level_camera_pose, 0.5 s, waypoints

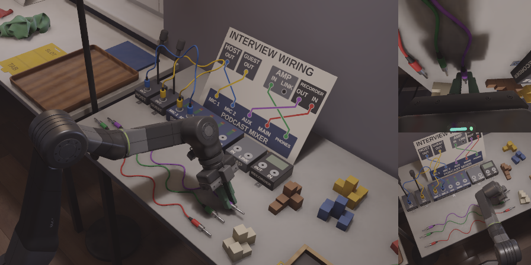R 118 942 818, 39 86 -33, 66 -2 75, 14. Base. Camera 974, 2 65 76, 100 -4 0
R530736455539586467566498575014 B500500500

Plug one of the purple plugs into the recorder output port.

R535720464532595497587472541000
